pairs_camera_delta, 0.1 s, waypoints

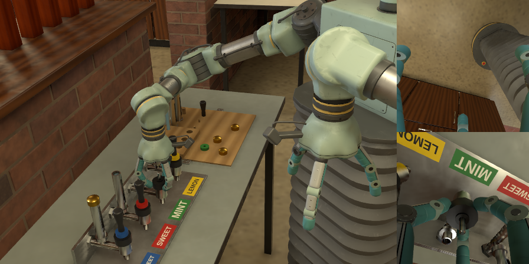R -105 137 1285, 6 86 51, -41 49 -77, 36, tips 0 -27 146, 22 12 146, -23 13 146. L 211 99 780, 7 86 51, -50 -41 76, 142, tips 0 82 147, 71 -41 147, -71 -41 147. Base. Camera 849, -6 -86 -51

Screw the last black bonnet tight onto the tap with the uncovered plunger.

R: position x=+0 y=+0 z=+0 rotation rx=-1.7 ry=-21.1 rz=-12.7 grip=+7 thumb thumb_x=+0 thumb_y=-4 thumb_z=+0 index index_x=+4 index_y=+3 index_z=+0 middle middle_x=-4 middle_y=+3 middle_z=+0 | L: position x=+0 y=-1 z=+1 | base forward=+0 left=+0 turn_left=+0.0
